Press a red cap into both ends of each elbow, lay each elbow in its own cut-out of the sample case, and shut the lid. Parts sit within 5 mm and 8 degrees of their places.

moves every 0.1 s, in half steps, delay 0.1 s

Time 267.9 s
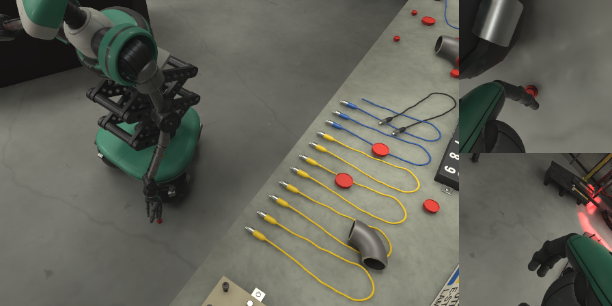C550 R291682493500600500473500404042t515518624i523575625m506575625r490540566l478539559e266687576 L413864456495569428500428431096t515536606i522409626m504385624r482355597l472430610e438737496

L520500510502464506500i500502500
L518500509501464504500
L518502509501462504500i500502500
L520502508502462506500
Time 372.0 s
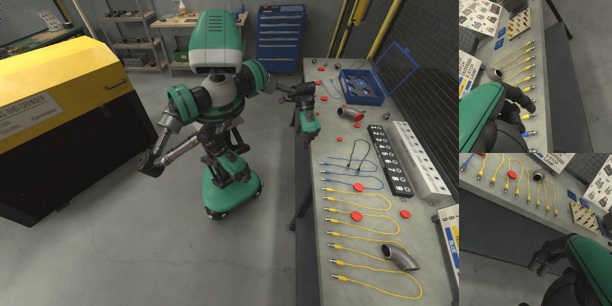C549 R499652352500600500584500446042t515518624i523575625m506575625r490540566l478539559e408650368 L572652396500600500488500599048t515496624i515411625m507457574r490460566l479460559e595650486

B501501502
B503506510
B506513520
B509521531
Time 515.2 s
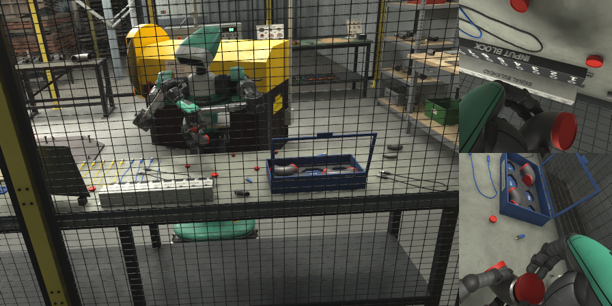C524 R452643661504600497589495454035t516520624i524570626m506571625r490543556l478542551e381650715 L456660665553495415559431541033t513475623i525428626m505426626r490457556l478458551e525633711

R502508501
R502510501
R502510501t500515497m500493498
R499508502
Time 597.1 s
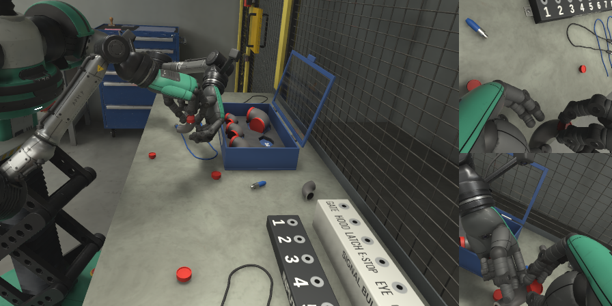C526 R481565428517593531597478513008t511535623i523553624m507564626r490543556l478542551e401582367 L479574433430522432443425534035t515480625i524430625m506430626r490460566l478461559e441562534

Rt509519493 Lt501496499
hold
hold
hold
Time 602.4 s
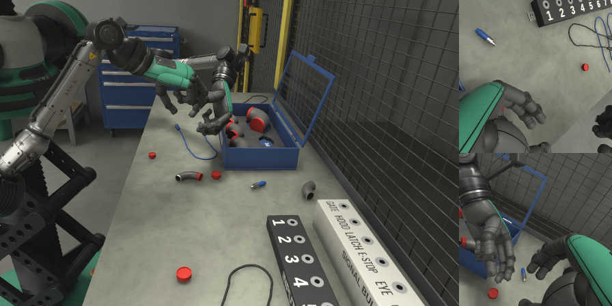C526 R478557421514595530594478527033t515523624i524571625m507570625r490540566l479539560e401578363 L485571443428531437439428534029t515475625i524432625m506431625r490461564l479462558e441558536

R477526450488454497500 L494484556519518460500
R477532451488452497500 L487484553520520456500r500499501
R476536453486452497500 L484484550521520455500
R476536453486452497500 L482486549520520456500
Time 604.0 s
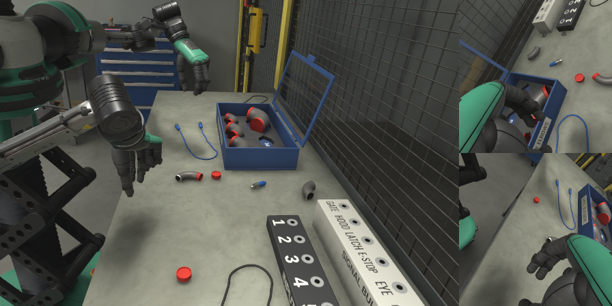C526 R458584383500600500498500600033t515523624i524571625m507570625r490540566l479539560e388568346 L475565483500600500417500556031t515476624i524430625m506430625r490460566l479461559e421543570

R500500500 L502500501500500500500
hold
hold
B500505508
B500516523
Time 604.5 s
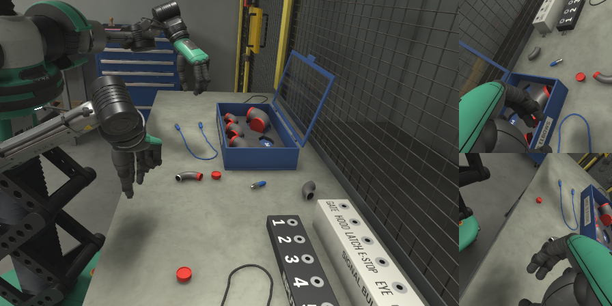C526 R458584383500600500497500600033t515523624i524571625m507570625r490540566l479539560e389567346 L475565484500600500418500557031t515476624i524430625m506430625r490460566l479461559e419543572

B500527540
B500536553
B500540560
B500539559
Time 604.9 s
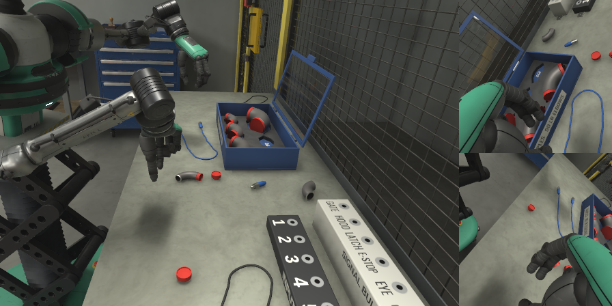C526 R470584410500600500484500599033t515523624i524571625m507570625r490540566l479539560e407567367 L473565512500600500411500545031t515476624i524430625m506430625r490460566l479461559e405543594

B500534551
B500524537
B500512519
L499498491
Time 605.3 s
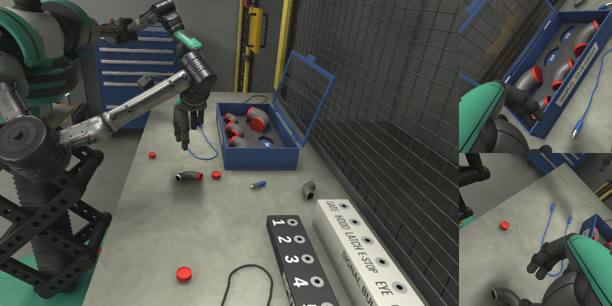C526 R477584437500600499472501596033t515523624i524571625m507570625r490540566l479539560e418567382 L468565539500600499406500534031t515476624i524430625m506430625r490460566l479461559e392543608

hold
hold
hold
hold
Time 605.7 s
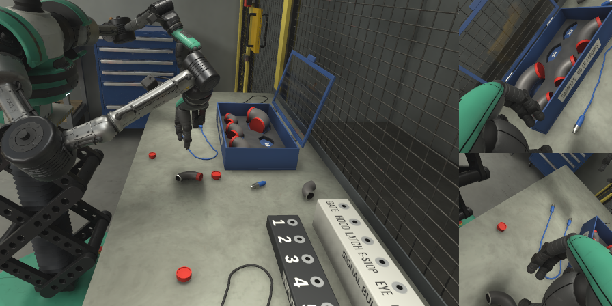C526 R477584438500600500471500596033t515523624i524571625m507570625r490540566l479539560e419567384 L467565539500600500406500533031t515476624i524430625m506430625r490460566l479461559e391543609

hold
hold
R502514496
R502530496
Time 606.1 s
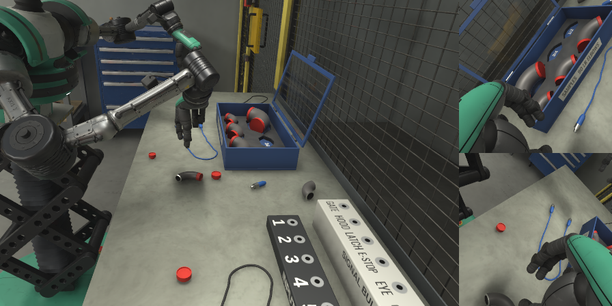C526 R477584438500600500471500596033t515523624i524571625m507570625r490540566l479539560e419568384 L467565540500600500406500533031t515476624i524430625m506430625r490460566l479461559e391543610

R503550497
R503562497
R503564497
R502558496
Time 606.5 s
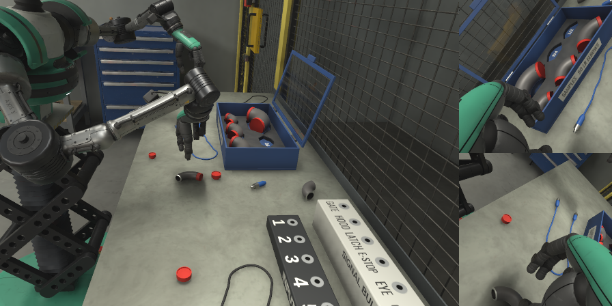C526 R478596438500600500471500596033t515523624i524571625m507570625r490540566l479539560e416571383 L467565540500600500406500533031t515476624i524430625m506430625r490460566l479461559e391543610

R501550498
R500542500
R500536500
R500532500
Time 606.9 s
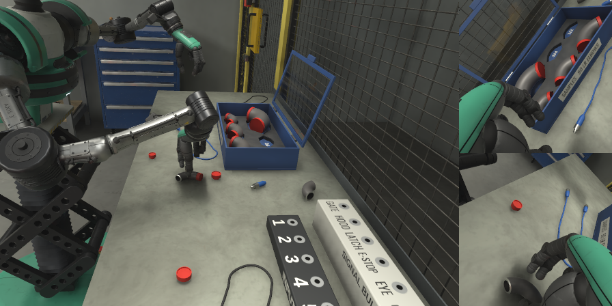C526 R478605437500600500471500596033t515523624i524571625m507570625r490540566l479539560e414573384 L467565540500600500406500533031t515476624i524430625m506430625r490460566l479461559e391543610

R500524500
R500516500
hold
hold
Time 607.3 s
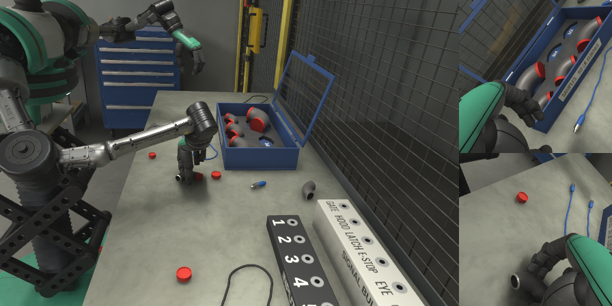C526 R478610437500600500471500596032t515523624i524571625m507570625r490540566l479539560e414575384 L467565540500600500406500533031t515476624i524430625m506430625r490460566l479461559e391543610

hold
R499500502
R500496504
R500494504
hold
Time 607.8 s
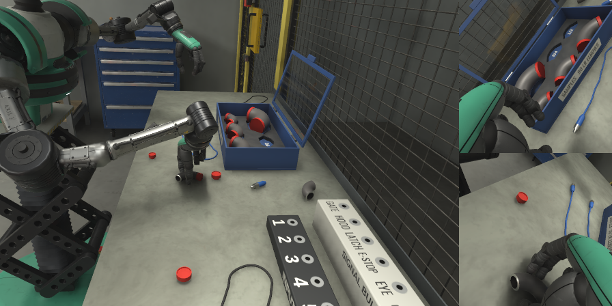C526 R478610437500600499471500596033t515523624i524571625m507570625r490540566l479539560e414575384 L467565540500600500406500533031t515476624i524430625m506430625r490460566l479461559e391543610

hold
hold
hold
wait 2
R499500502
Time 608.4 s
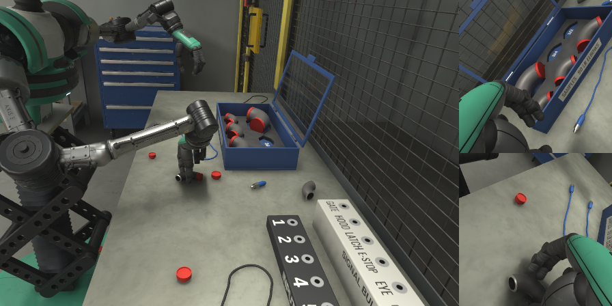C526 R478609438500600500471500596033t515523624i524571625m507570625r490540566l479539560e414575384 L467565540500600500406500533031t515476624i524430625m506430625r490460566l479461559e391543610

hold
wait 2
Rt500504500i500496500m500495500
hold
Rt500504500i500496500m500495500
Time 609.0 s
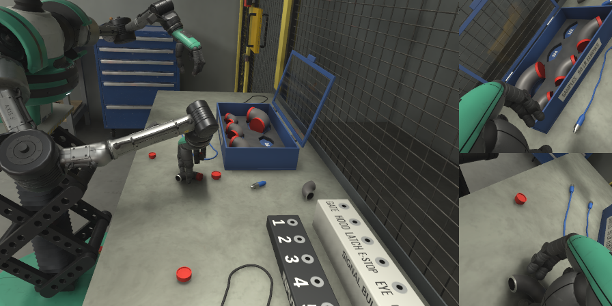C526 R478609438500600500471500596031t515524624i524570625m507569625r490540566l479539560e414575384 L467565540500600500406500533031t515476624i524430625m506430625r490460566l479461559e391543610

Rt500504500i500496500m500495500
Ri500496500m500495500
Rt500503500i500496500m500495500
Rt499504500i500495500m500499500
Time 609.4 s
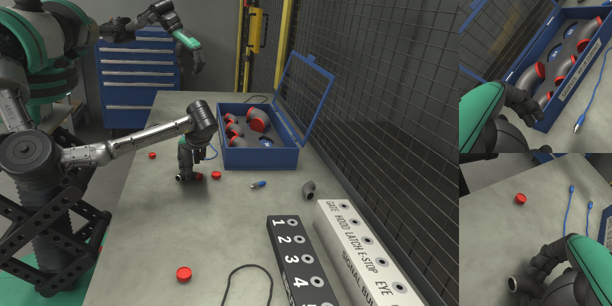C526 R478609438500600500471500596019t516529624i524564625m507562625r490540566l479539560e414575384 L467565540500600500406500533031t515476624i524430625m506430625r490460566l479461559e391543610

Rt499499500
Ri500495500
Rt501510498i499496499m499494498r500500499l500500499
Rt502523493i498492497m499489496r500500497l500500497
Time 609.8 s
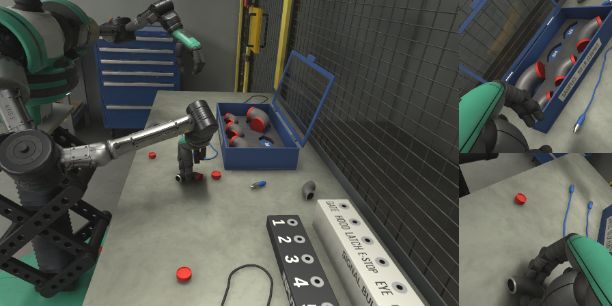C526 R478609438500600500471500596018t515528625i524560626m507562626r490540566l479539560e414575384 L467565540500600500406500533031t515476624i524430625m506430625r490460566l479461559e391543610

Rt503523493m499490496
Rt502520493r500500497l501500497
Rt502521493i499490496m500489495r500500497l501501498
Ri499489496l501501498
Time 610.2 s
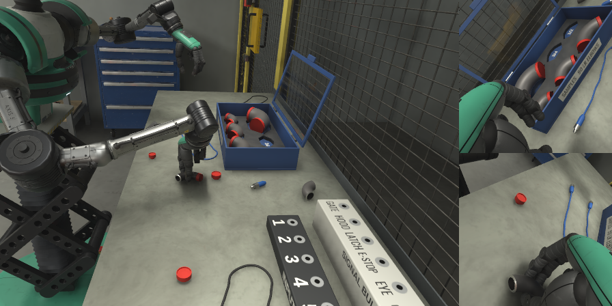C526 R478609438500600500471500596014t515531624i523561625m506560625r490540562l479540556e414575384 L467565540500600500406500533031t515476624i524430625m506430625r490460566l479461559e391543610

Rt502522492r500500497l500500498
Rm499488495l500500498
Rt502523492r500500497l500500498
Ri497489496l500500498
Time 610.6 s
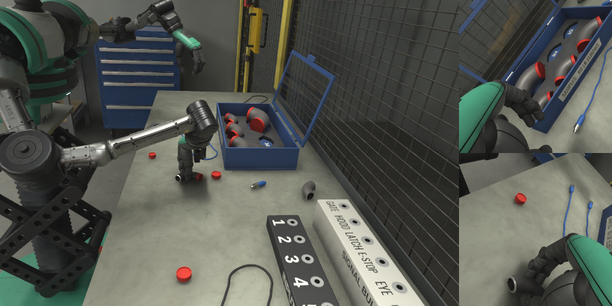C526 R478609438500600500471500596014t515531624i524560625m507560625r491540559l479540554e414575384 L467565540500600500406500533031t515476624i524430625m506430625r490460566l479461559e391543610

R500492500t502524491m499487494r499501498l500501498 L499502493500502500500
R500480500t502525491i497488496 L495504481500506500500
R500462500500502500500r500501499l500501499 L491510459500512500500
R500442500t503526490i498487495r500502499l500501499 L485514437500518500500
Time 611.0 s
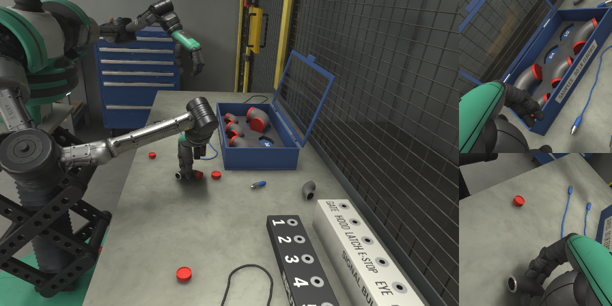C526 R478607438500600500471500596014t515531624i523560625m507560625r490541557l479541551e414574384 L466566537500600500407500536031t515476624i524430625m506430625r490460566l479461559e392544609

R500428500500510500500t503527489m499486493 L481518425500520500500
R500424500502522501500t503528489i498486495 L481520421500522500500
R497432501502536501500r500501500 L480520418500524500500
R497442501500546500500 L480520418500524500500
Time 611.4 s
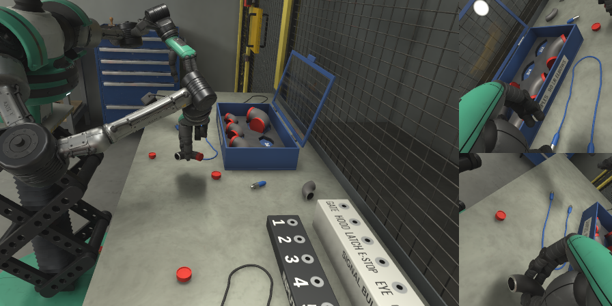C526 R478590438500600500487500599014t515531624i523560625m507560625r490542556l478542551e415570381 L462570519500600500415500552031t515476624i524430625m506430625r490460566l479461559e402548603

R497454501500552500500e474480468 L480520418500524500500
R497460501502554501500 L480520418500524500500e542510466
R497464503502556501500 L480518418500524500500
R497464503500556500500 L482518419498522499500
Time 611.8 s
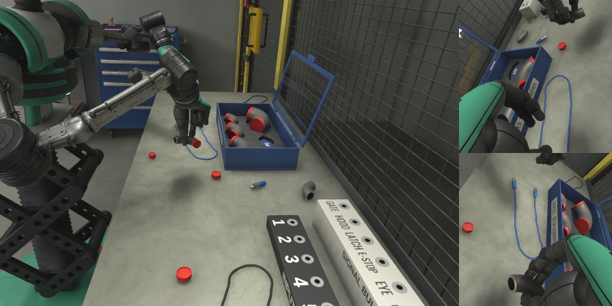C526 R478582439500600500521500598014t515531624i523560625m507560625r490543556l478542551e410567377 L458574504500600501424500565031t515476624i524430625m506430625r490460566l479461559e410550597

R497464503500554500500 L481520421498522499500
R499462502500554500500 L481520421500524500500
R499464502502554501500 L479520420500524500500
R497464503502554501500 L480520418500524500500
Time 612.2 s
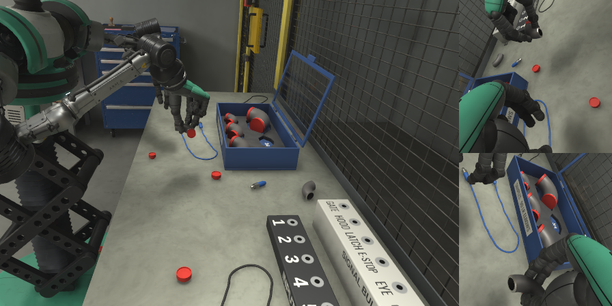C526 R478575439500600500559500581014t515531624i523560625m507560625r490543556l478542551e406562372 L454578486500600501436499577031t515476624i524430625m506430625r490460566l479461559e419553586

R497464503500554500500 L480520418498522499500
R497464503500552500500 L481518421498522499500
R497470501500546500500 L484516435500520500500e524502452
R497478501500534500500 L487512452500514500500
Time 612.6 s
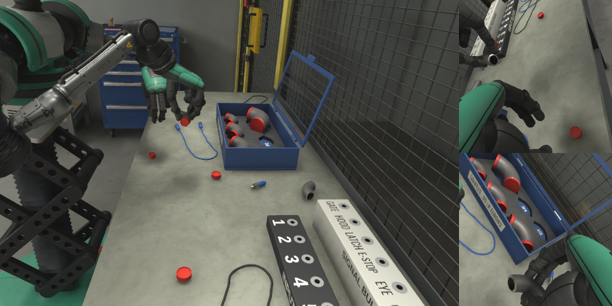C526 R477567439500600500585499552014t515531624i523560625m507560625r490543556l478542551e406559371 L449583469500600500450499587031t515476624i524430625m506430625r490460566l479461559e426556573

R499486502499520502500 L492506473498508499500
L496502490
R499498502
hold
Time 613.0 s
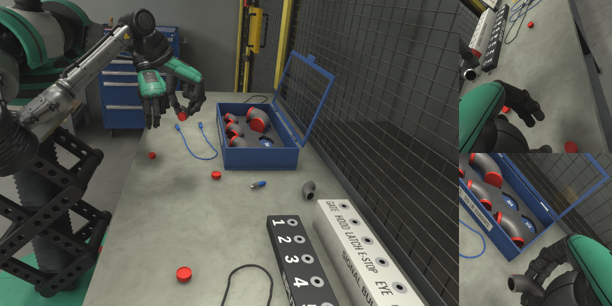C526 R477565440500600500591500541014t515531624i523560625m507560625r490543556l478542551e408558372 L448584464500600500455500589031t515476624i524430625m506430625r490460566l479461559e428556568

hold
hold
hold
L501498503
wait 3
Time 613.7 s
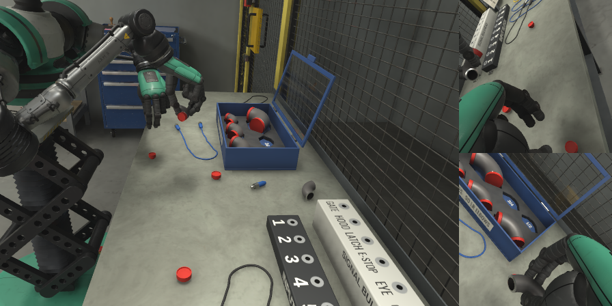C526 R477565440500600500591500541014t515531624i523560625m507560625r490543556l478542551e408558372 L448584465500600500455500589031t515476624i524430625m506430625r490460566l479461559e428556568

L498516504
L496536505
L495560507
Rt502527489 L495576507
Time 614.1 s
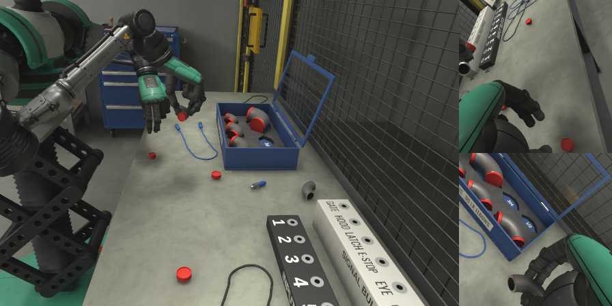C526 R477565440500600500591500541014t515531624i523560625m507560625r490543556l478542551e408558372 L448589465500600500454500589031t515476624i524430625m506430625r490460566l479461559e427558569

L493578506
L496566505
L498554504
L499546502
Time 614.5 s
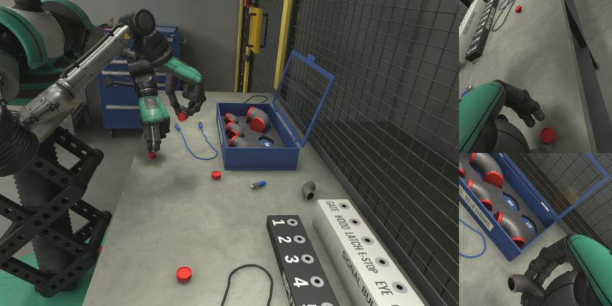C526 R477565440500600500591500541014t515531624i523560625m507560625r490543556l478542551e408558372 L447604466500600500454500589031t515476624i524430625m506430625r490460566l479461559e423565571

L500532500
L500522500
L500510500
hold
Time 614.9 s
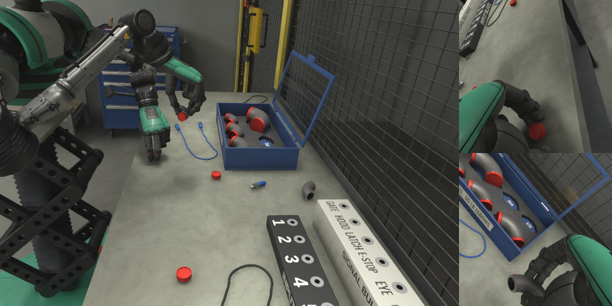C526 R477565440500600500591500541014t515531624i523560625m507560625r490543556l478542551e408558372 L447610466500600499454500589031t515476624i524431625m506430625r490460566l479461559e422568572

L499504502
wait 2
L499498502e504492500
L499492502
L500490500
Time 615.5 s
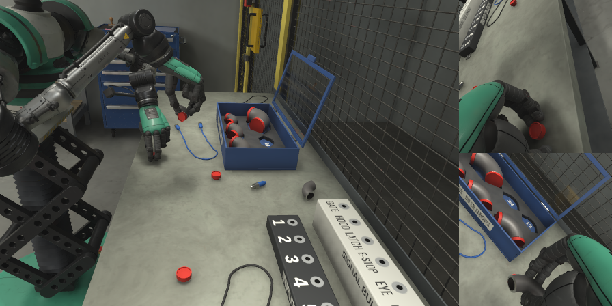C526 R477565440500600500591500541014t515531624i523560625m507560625r490543556l478542551e408558372 L447610466500600500454500589031t515476624i524430625m506430625r490460566l479461559e422568572

hold
hold
hold
R502500512505502504500 Lt500495500i500505500m500505500
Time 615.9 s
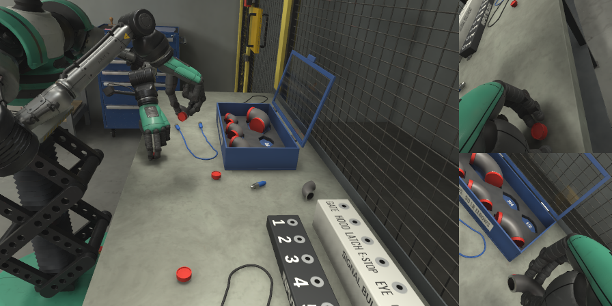C526 R477565440500600500591500541014t515531624i523560626m507560625r490543556l478542551e409558372 L447609466500600500454500589031t515476624i524430625m506430625r490460566l479461559e422567572

R503504523509506510500
R507506542514510519500 Li500506500m500505500
R509508556520514525500 Lt500496500i500506500m500505500
R510510565523516529500 Lt500496500i500506500m500505500
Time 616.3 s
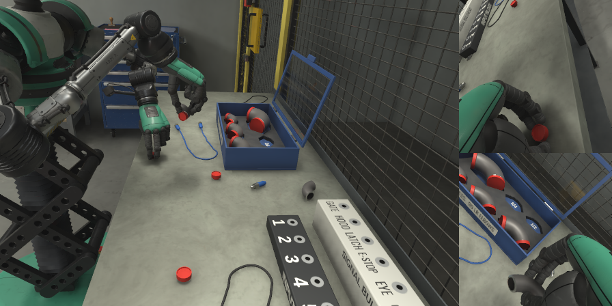C526 R478566446490599509593506537014t515531624i523560625m507560625r490543556l478542551e416562378 L447609466500600500454500589021t515471624i524436626m506435625r490460566l479461559e422567572

R510510565523518529500 Lt500496500i500506500m500505500
R510510565523516529500 Lt500501500i500501500m500503500
R510512565523516529500 Lt500495499i499503499m500502499
R508512564523518529500 Lt501488497i499505498m500504498r500500497l500499498
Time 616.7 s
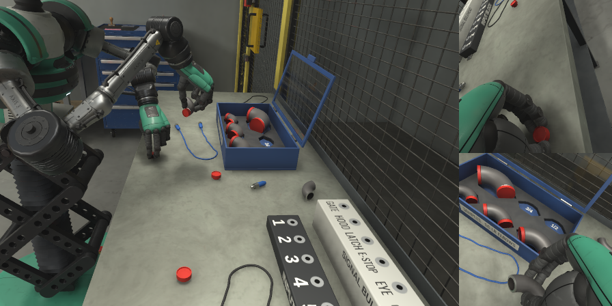C526 R479568459473593525594519528014t515531624i523560626m507560625r490543556l478542551e422566386 L447609466500600500454500589016t515471625i524440626m506439626r490460566l479461559e422567572

R508512564525518530500 L500498500t501486496i499506498m500504497l501500497
R508512564525516530500 L500486500r500500497l501500497
R508514564525516530500 L500472500t501487496i498507497m500506497r500500497l501500497
R508514564523518529500 L500450500i498508498m500507498
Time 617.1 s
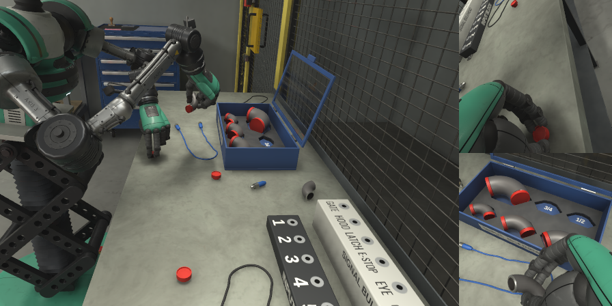C526 R481571476457577547590538521014t515531624i523560626m507560625r490543556l478542551e428572398 L447607466500600500454500589014t515468624i524440626m506439625r491460562l479461556e423566572

R507514566523518529500 L501430503500498500500r500500497l500500498
R507514566525516530500 L507414514498492499500t502487496r499500497l500500498
R506514565525516530500 L516408528494486500500
R506514563523518529500 L528404546491478501500t502486496i499508497m499507497r500499498l500499498
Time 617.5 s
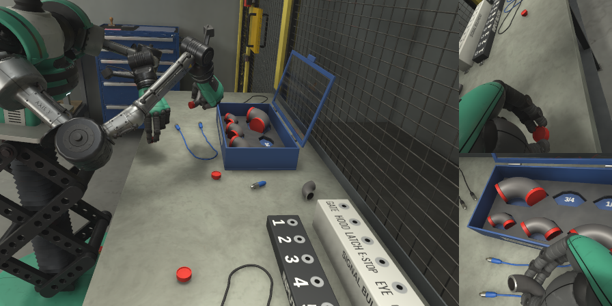C526 R482573489450559563584552518014t515531624i523560626m507560625r490543556l478542551e430575405 L448594468500600499452501588014t515468624i524440626m506439625r490460559l479461554e425561572

R505512561522516526500 L536402560487472499500i499509497r500499498e487460547
R504510547518512520500 L542402571486466498500
R502506531512510513500 L546408577485462500500r500499499l500499499
R501502513506506507500 L551416581483460499500
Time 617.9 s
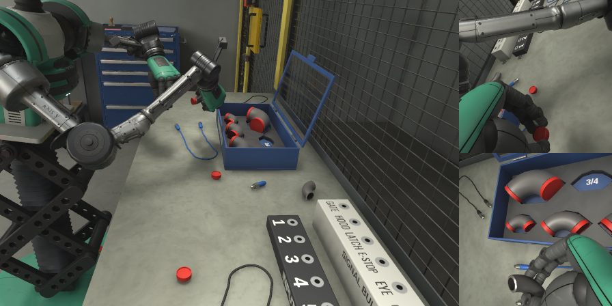C526 R484576502448538576575564519014t515531624i523560626m507560625r490543556l478542551e429581414 L455574479502600490436509576013t515468624i525441626m506440625r490459557l479460552e422554582

L555426587481456499500
L558442595481454499500t502485495r499499499l500499499
Rt501527489 L561460599480452501500
R499498502 L559486589481454499500
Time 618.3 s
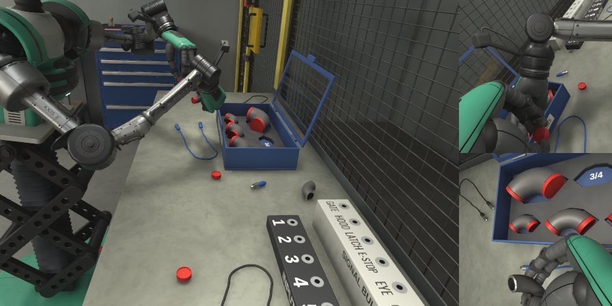C526 R484576503449535579573566518014t515531624i523560626m507560625r490543556l478542551e429581415 L467558498508597478415518550013t515468624i525441626m506440625r490458556l478459551e414550593

L552510569484460498500e462504530
L536524539490474498500
L520524515496488500500
L507516503
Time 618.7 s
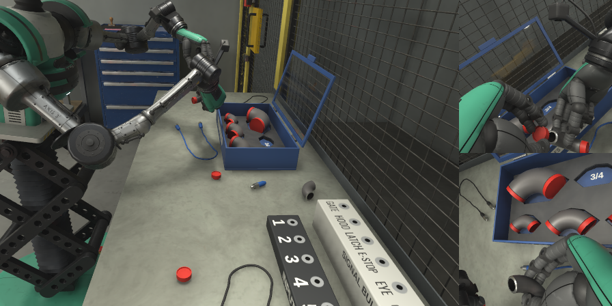C526 R484575504449535579573566518013t514532624i523560625m507560625r490543556l478542551e429581415 L479558512515594470405522522013t515468624i525441626m506440625r490458556l478458551e406550599

L503504499501498498500
L500500500
hold
hold
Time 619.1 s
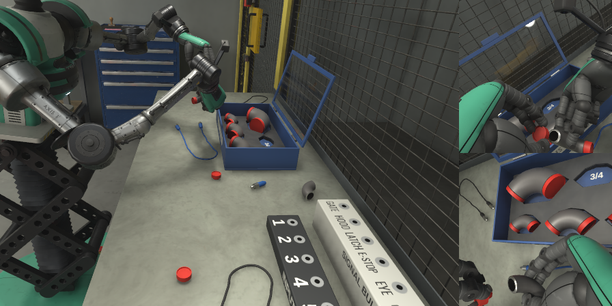C526 R484576504449535579573566518013t514532624i523560625m507560625r490543556l478542551e429581415 L480560512516594470405523520013t515468624i525441626m506440625r490458556l478458551e406551599

L502504496
Rt503526490m499485493 L505512493
L506520490499502502500
L507522488
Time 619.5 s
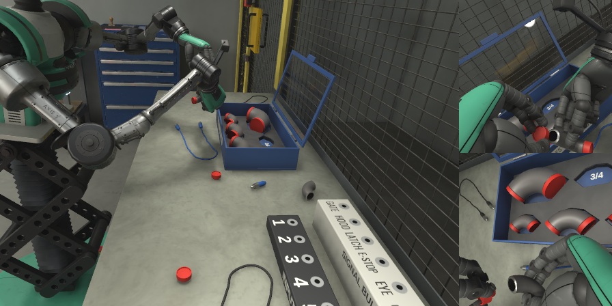C526 R484576504449535579573566518014t514531624i523560625m507560625r490543556l478542551e429581415 L480561512516594470405523520013t515468624i525441626m506440625r490458556l478458551e406552599

L506520492
L505516493
L502512494
L502508496t501486496r500499500
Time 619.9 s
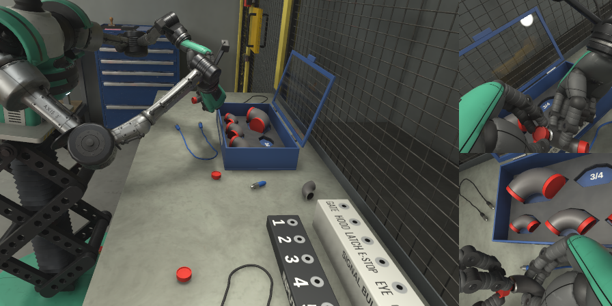C526 R484576504449535579573566518014t515531624i523560625m507560625r490543556l478542551e429581415 L482566510515594470405522521013t515468624i525441626m506440625r490458556l478458551e407554598

L501506498
L500506500
L498504499
hold
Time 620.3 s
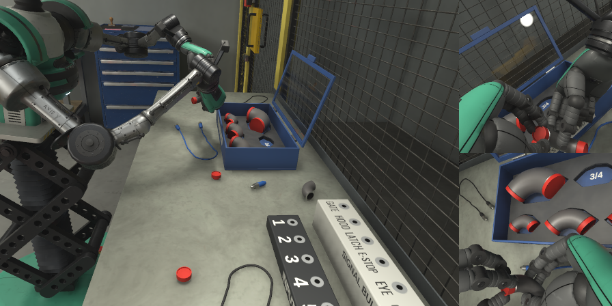C526 R484576504449535579573566518014t515531624i523560626m507560625r490543556l478542551e429581415 L482567509515594469405522520013t515468624i525441626m506440625r490457556l478458550e407555597

hold
Lt501482494i497511496m500508497l500500501
L501504498t503473489i496516493m500513494
L502510496t503469486i496517492m500514493
L502518494
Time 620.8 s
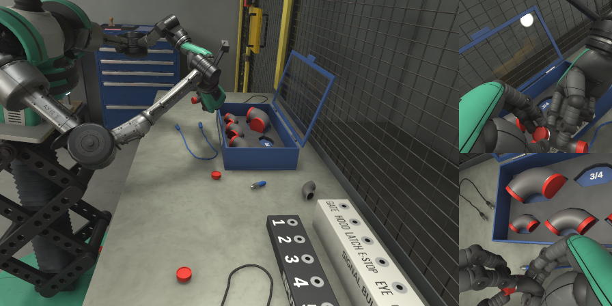C526 R484576504449535579573566518014t515532624i523560626m507560625r490543556l478542551e429581415 L482567509516594469405522520012t515468624i524441625m506440625r490457556l478458551e407555597

L503532493i497517493l501500500
L505542489t504470487
Ri498484494m498483492 L503542488499500502500
R498486504t505525490i498484494m499482492 L502536490
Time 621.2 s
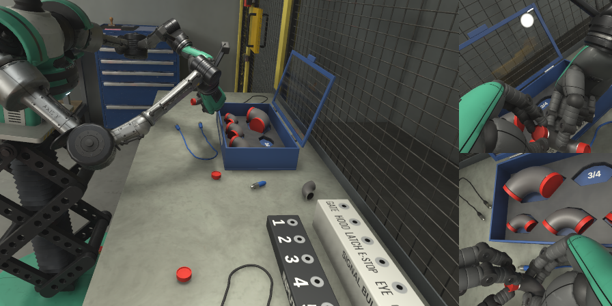C526 R484577503449536578573566517014t513533624i523562626m507563627r490543556l478542551e429581414 L483570508516594469405523520011t515466623i525441625m506440625r490457556l478458551e407557597

L499532493
L498526495
L496516498
L495504502
